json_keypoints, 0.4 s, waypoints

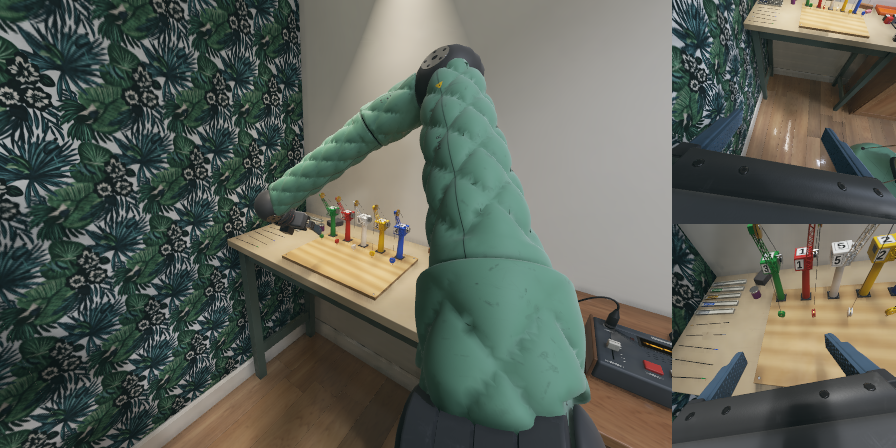R 694 -727 120, 14 -78 -61, -98 -18 0, 109. L 830 -31 197, 1 -76 -65, -99 7 -11, 110. Camera 115 -80 476, 53 -77 -37, -82 -57 1
{"right": {"points": [677.0, -634.1, 194.0, 757.3, -715.6, 120.1, 630.8, -738.9, 120.4]}, "left": {"points": [828.1, 60.2, 275.1, 765.4, -26.0, 189.9, 894.3, -35.7, 203.9]}}

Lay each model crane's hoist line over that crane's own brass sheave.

{"done": true}
